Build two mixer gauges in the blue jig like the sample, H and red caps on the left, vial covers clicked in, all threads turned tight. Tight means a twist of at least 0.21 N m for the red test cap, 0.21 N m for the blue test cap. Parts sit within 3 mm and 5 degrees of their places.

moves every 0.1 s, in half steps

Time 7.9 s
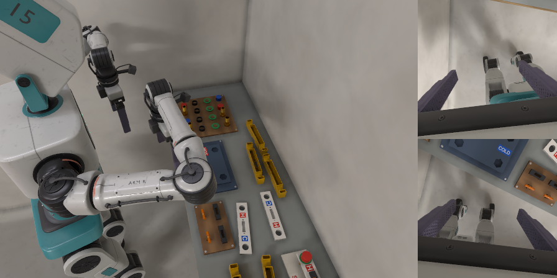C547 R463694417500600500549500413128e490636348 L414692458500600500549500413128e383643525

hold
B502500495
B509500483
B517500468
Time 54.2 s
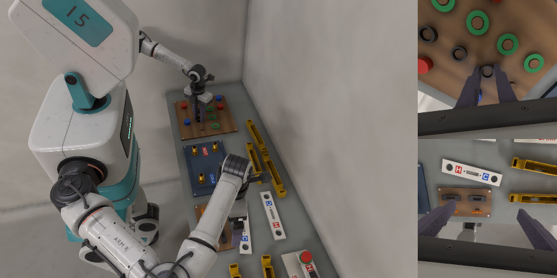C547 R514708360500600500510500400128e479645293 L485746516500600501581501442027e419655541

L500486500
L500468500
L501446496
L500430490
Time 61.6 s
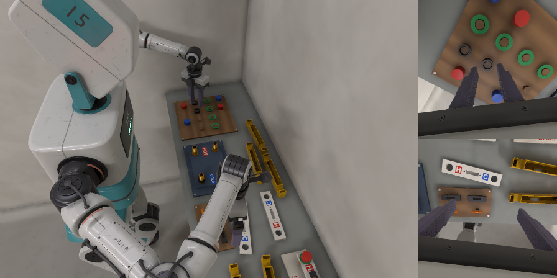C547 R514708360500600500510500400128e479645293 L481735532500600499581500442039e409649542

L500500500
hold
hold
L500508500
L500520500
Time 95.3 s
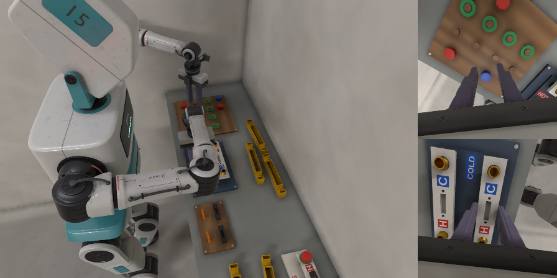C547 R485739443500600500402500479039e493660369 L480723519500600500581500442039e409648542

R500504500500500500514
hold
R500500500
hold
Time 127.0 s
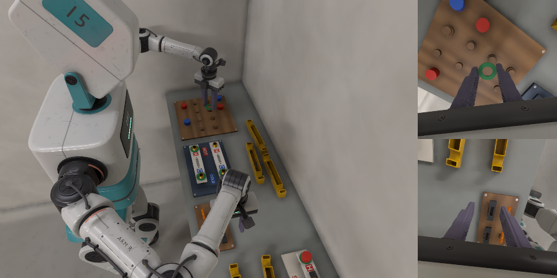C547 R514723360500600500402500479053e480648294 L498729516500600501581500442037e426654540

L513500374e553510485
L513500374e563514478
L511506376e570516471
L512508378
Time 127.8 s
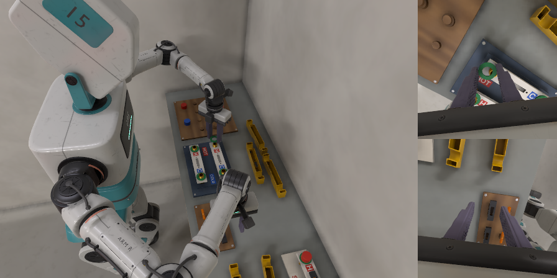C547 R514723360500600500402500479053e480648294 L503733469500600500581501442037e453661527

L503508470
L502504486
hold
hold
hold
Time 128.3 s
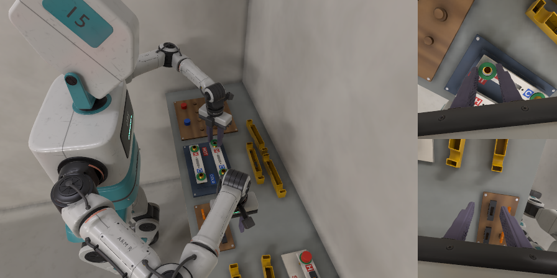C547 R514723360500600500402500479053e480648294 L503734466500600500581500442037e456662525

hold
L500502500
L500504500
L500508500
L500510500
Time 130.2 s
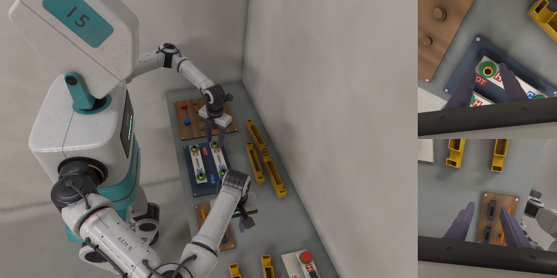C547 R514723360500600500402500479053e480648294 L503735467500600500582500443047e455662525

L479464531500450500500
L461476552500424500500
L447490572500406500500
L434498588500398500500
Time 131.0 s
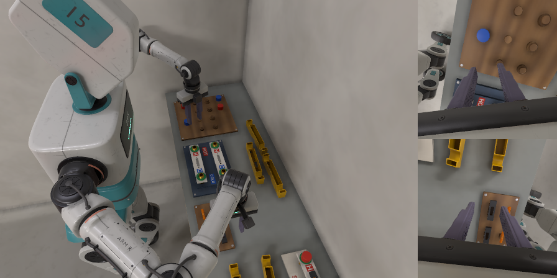C547 R514723360500600500402500479053e480648294 L478730500500600500573500568043e417652542

L453520563500410500500
L468522543502434500500
L481520527502458502500
L492512513500480502500
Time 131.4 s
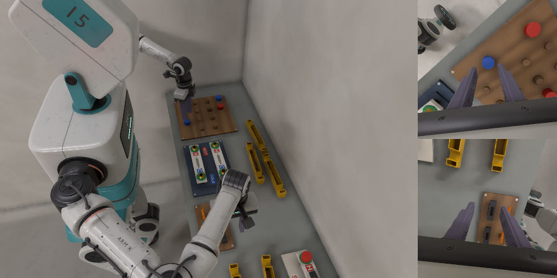C547 R514723360500600500402500479053e480648294 L471734510500600500529500596043e406648542

L497504504
hold
hold
L500508500
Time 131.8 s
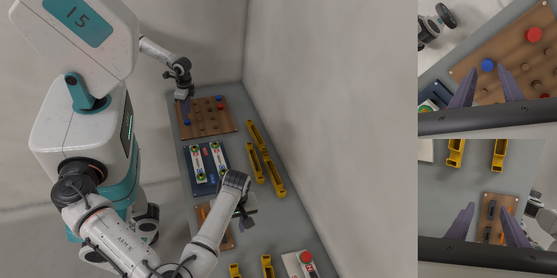C547 R514723360500600500402500479053e480648294 L470734510500600500527500596043e405648542

L498518502502500498500
L498532502
L500542500500500500500
L500538500
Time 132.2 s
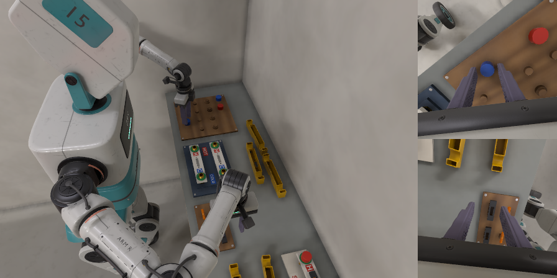C547 R514723360500600500402500479053e480648294 L470742511500600500527500596043e407649542

L500526500
L500514500
L500508500
hold
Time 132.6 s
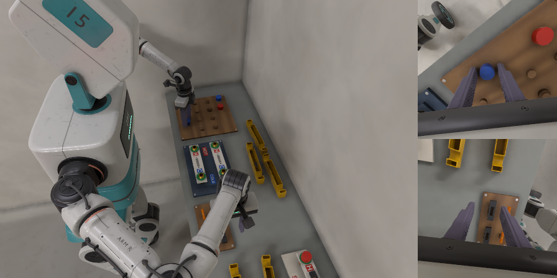C547 R514723360500600500402500479053e480648294 L470745511500600500527500596043e408650542

hold
L500500500500500500460
L500500500500500500460
L500502500500500500460
L500502500500500500463
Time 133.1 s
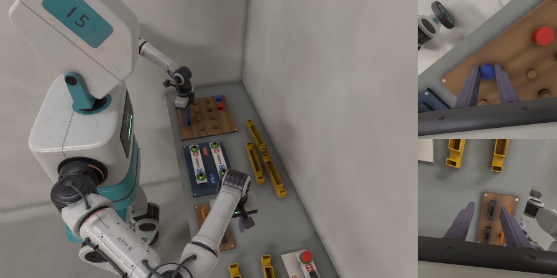C547 R514723360500600500402500479053e480648294 L470745511500600501527499596030e408650542

hold
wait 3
L500488500
L503472496500498500500
L507450485500488500500
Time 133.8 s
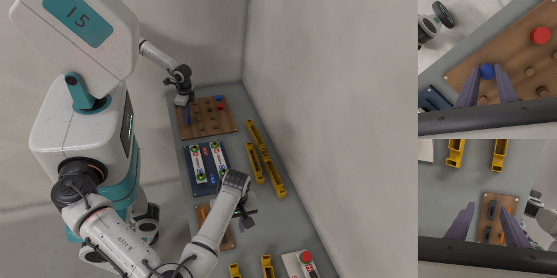C547 R514723360500600500402500479053e480648294 L470741510500600501525499597030e407649542

L515434468500476500500
L527436446500458500500
L539450425500444500500e569518497
L546472404500434502500
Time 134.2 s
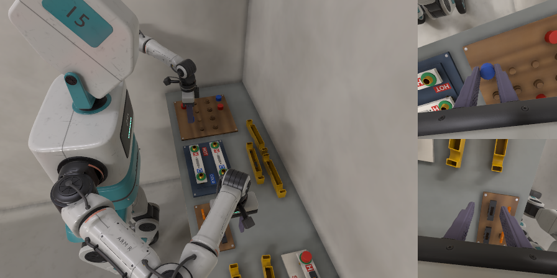C547 R514722360500600500402500479053e480648294 L477728496500600501490499599030e415651542

L555488392500428500500
L555498388500428500500
L558498386498428498500
L558500386498426498500
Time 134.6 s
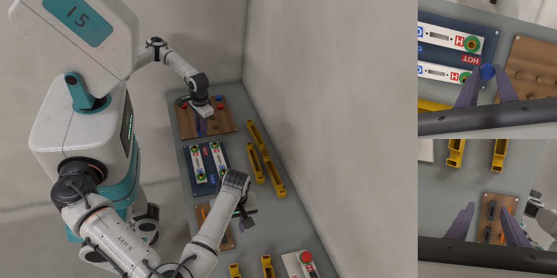C547 R514723360500600500402500479053e480648294 L490727471500600501439499579030e443660533

L558502386498426498500
L558506386498426498500e600524413
L555510388500426500500e591518408
L552514393500430500500e574520407
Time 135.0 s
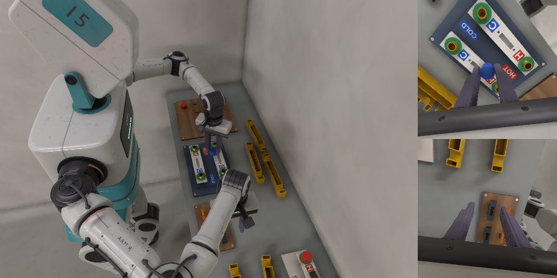C547 R514723360500600500402500479053e480648294 L503729446499600501406499534030e465666514

L546516404498434498500e555524414
L537514425498446498500
L528510444498460498500
L518508466498474498500
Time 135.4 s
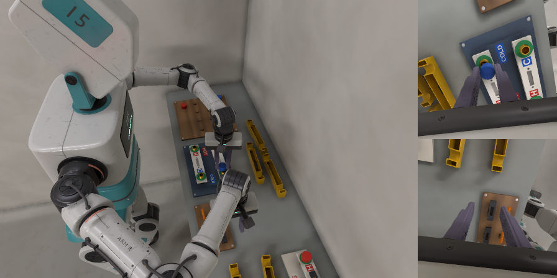C547 R514723360500600500402500479053e480648294 L510732431500600501400500498030e475670498

L509506485498488498500
L503502494500496500500
hold
L500500500500500500500
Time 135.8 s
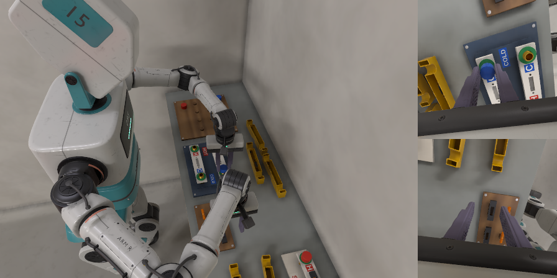C547 R514723360500600500402500479053e480648294 L511732430500600501400500494030e476671495

hold
hold
hold
L500498498504500501500
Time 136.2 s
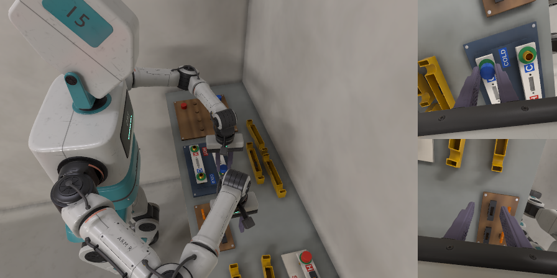C547 R514723360500600500402500479053e480648294 L511732430500600501400500494030e476671496

L500498498510500500500
L501500496512500500500
L500500498510500502500
L500500498506500501500
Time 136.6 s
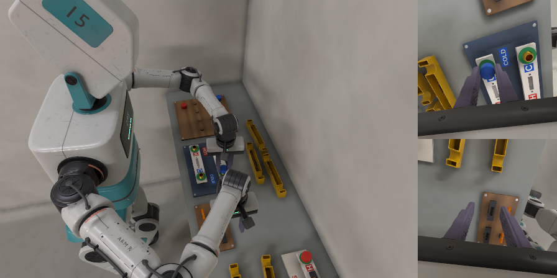C547 R514723360500600500402500479053e480648294 L511732429499600508400500494030e478669491

hold
hold
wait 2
L500502502
L500504502502500500500
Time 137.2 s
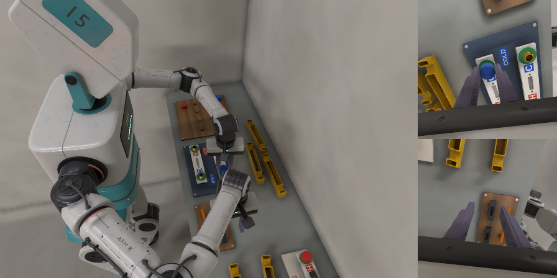C547 R514723360500600500402500479053e480648294 L511732429499600509400500494030e478669490

L500506500
L500506500
L500506500
L500508500
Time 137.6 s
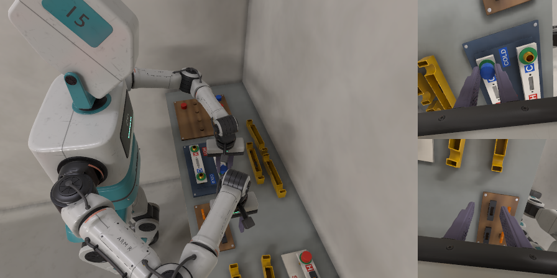C547 R514723360500600500402500479053e480648294 L511733429499600510400500494030e479670490

L500500500
hold
hold
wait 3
L500500502
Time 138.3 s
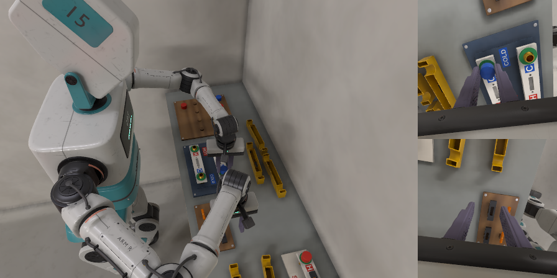C547 R514723360500600500402500479053e480648294 L511733429499600509400500494030e479670490

L500498502
L498496502
L498494502
L500494502
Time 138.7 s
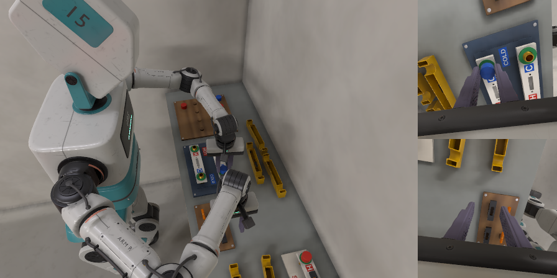C547 R514723360500600500402500479053e480648294 L511732429499600509400500494030e478669490

hold
hold
L500498500
hold
hold
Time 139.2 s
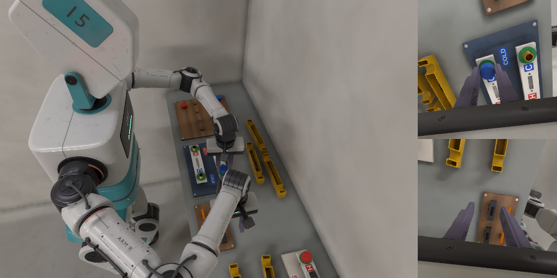C547 R514723360500600500402500479053e480648294 L511732429499600509400500494030e479669490

L500500500504500501500
L500502500508500501500
L500504502
L500506502
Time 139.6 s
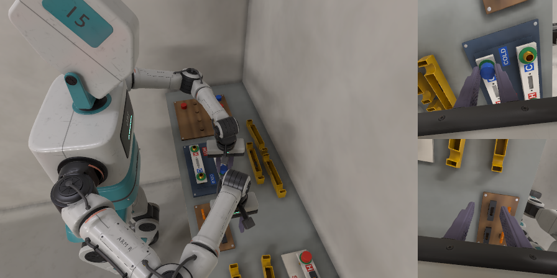C547 R514723360500600500402500479053e480648294 L511733429499599513400499494030e479669488

L498506502
L498504502
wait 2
L500500500500500500500
hold
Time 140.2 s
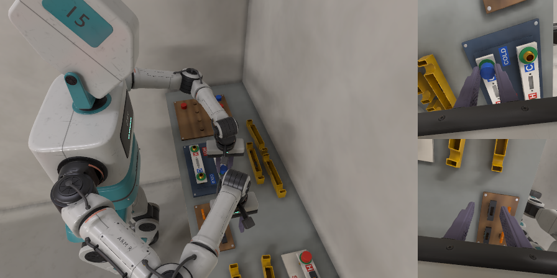C547 R514723360500600500402500479053e480648294 L511733429499599513400500494030e479669489

hold
hold
L500500500500500500512
L500502500
L500504500500500502500
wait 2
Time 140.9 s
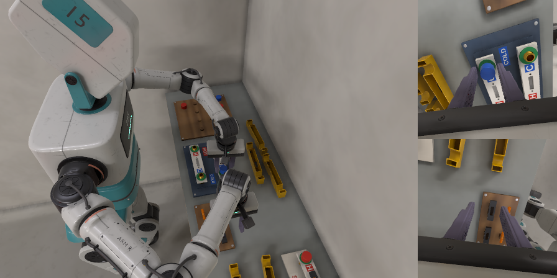C547 R514723360500600500402500479053e480648294 L511734429498599512400499494042e479670488

hold
L500500500498500500500
L500500500490500498500
L500502502484500497500
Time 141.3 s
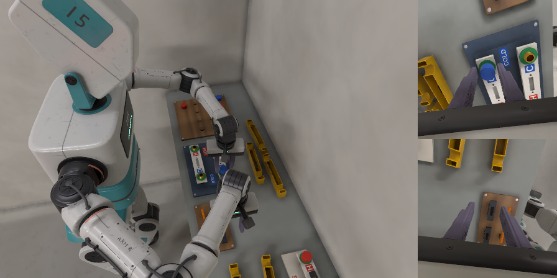C547 R514723360500600500402500479053e480648294 L511734429499600508400499494042e478670490

L499502504484500499500
L500502502486500500500
hold
hold
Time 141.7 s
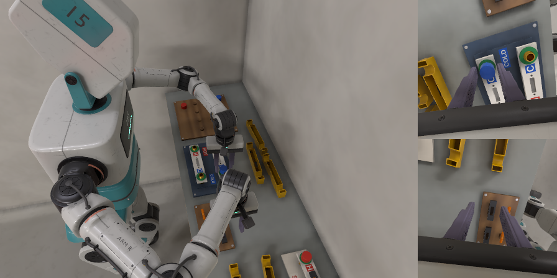C547 R514723360500600500402500479053e480648294 L511734430500600500400499494042e475671496

hold
L500500500500500500460
L500500500500500500460
L500500500500500500460
L500500500500500500461
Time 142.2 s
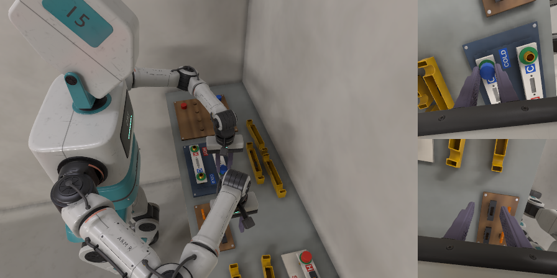C547 R514723360500600500402500479053e480648294 L511734430500600500400499494030e475671496

hold
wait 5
L500500500500546500500
L500500500500594500500
L500500500500610500500
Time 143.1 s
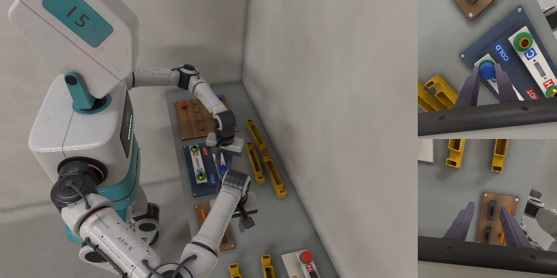C547 R514723360500600500402500479053e480648294 L511734430499600500408499539030e476670496

L500500500500612498500
L500500500500614500500
L500500500500612500500
L498500500498612500500
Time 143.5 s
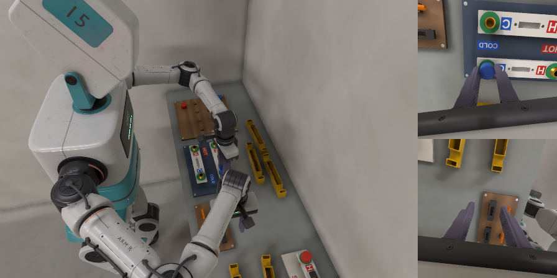C547 R514723360500600500402500479053e480648294 L511734430500600500470500595030e477667496

L498500500498612500500
L498500500500612500500
L498500500500612500500
L500500500500614500500
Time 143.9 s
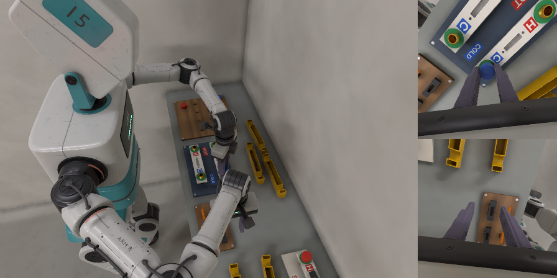C547 R514723360500600500402500479053e480648294 L511734430500600500553500585030e477664497

L500500500500614502500
L500500500500612502500
L498500500500612500500
L498500500500612500500
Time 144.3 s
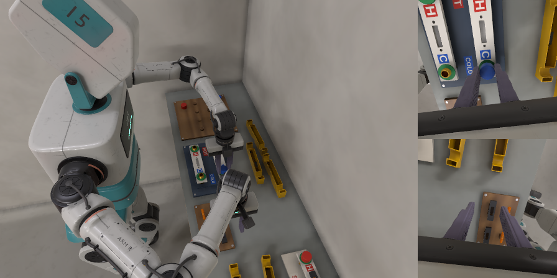C547 R514723360500600500402500479053e480648294 L511734430500600500599500514030e478661497

L498500500500612502500
L500500500500612502500
L500500500500612500500
L498500500500612500500
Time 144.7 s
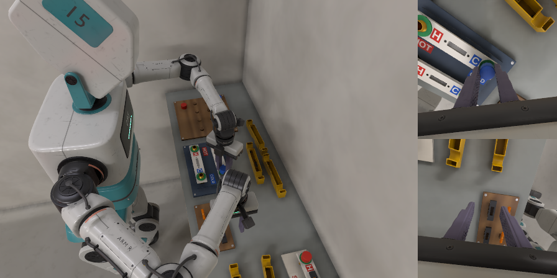C547 R514723360500600500402500479053e480648294 L511734429500600500575500434030e478659497

L500500502500612500500
L500500502500612502500
L500500500500612500500
L500500500502612500500
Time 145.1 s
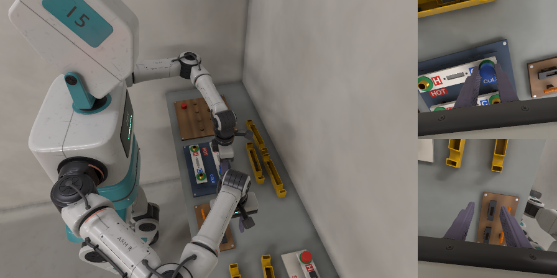C547 R514723360500600500402500479053e480648294 L511734430500600499499499400030e479657497

L500500500502614500500
L500500500500614500500
L500500500500606500510
L500500500500572500507
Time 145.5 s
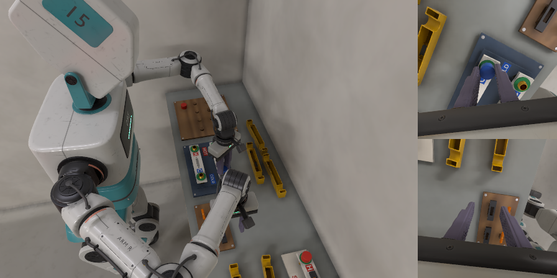C547 R514723360500600500402500479053e480648294 L511734430500600500427500431030e479656497

hold
L500500500500464500500
L500500500500410500500
L500500500500388500500
